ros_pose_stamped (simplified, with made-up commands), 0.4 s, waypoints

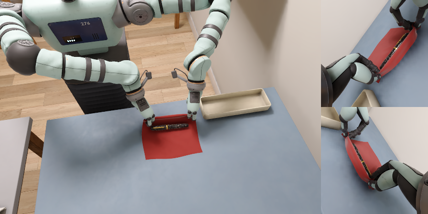R 463 211 41, -1 0 -100, 93 36 -1, 0, tips 13 34 103, 17 45 105, 4 43 104. L 467 370 40, -1 1 -100, -98 18 1, 0, tips 13 -33 104, 18 -44 105, 3 -45 105. Base. Camera 875 204 766, -54 7 -84, 16 99 -2
right_pose: {position: {x: 0.4626, y: 0.2114, z: 0.0408}, orientation: {x: -0.565, y: -0.825, z: 0.004, w: 0.003}}
right_gripper: {position: 0.0000}
right_thumb: {thumb_x: 0.0132, thumb_y: 0.0340, thumb_z: 0.1034}
right_index: {index_x: 0.0174, index_y: 0.0449, index_z: 0.1049}
right_middle: {middle_x: 0.0036, middle_y: 0.0429, middle_z: 0.1042}
left_pose: {position: {x: 0.4666, y: 0.3705, z: 0.0405}, orientation: {x: 0.638, y: -0.770, z: -0.006, w: 0.002}}
left_gripper: {position: 0.0000}
left_thumb: {thumb_x: 0.0127, thumb_y: -0.0335, thumb_z: 0.1036}
left_index: {index_x: 0.0180, index_y: -0.0445, index_z: 0.1051}
left_middle: {middle_x: 0.0033, middle_y: -0.0446, middle_z: 0.1051}
base: {forward: 0.0000, left: 0.0000, turn_left: 0.000}

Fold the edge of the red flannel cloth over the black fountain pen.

right_pose: {position: {x: 0.4887, y: 0.2109, z: 0.0413}, orientation: {x: -0.565, y: -0.825, z: 0.004, w: 0.003}}
right_thumb: {thumb_x: 0.0131, thumb_y: 0.0361, thumb_z: 0.1028}
right_index: {index_x: 0.0174, index_y: 0.0416, index_z: 0.1038}
right_middle: {middle_x: 0.0037, middle_y: 0.0416, middle_z: 0.1036}
left_pose: {position: {x: 0.4926, y: 0.3702, z: 0.0412}, orientation: {x: 0.639, y: -0.770, z: -0.006, w: 0.002}}
left_thumb: {thumb_x: 0.0127, thumb_y: -0.0333, thumb_z: 0.1047}
left_index: {index_x: 0.0180, index_y: -0.0435, index_z: 0.1051}
left_middle: {middle_x: 0.0034, middle_y: -0.0443, middle_z: 0.1051}
base: {forward: 0.0001, left: 0.0000, turn_left: 0.000}
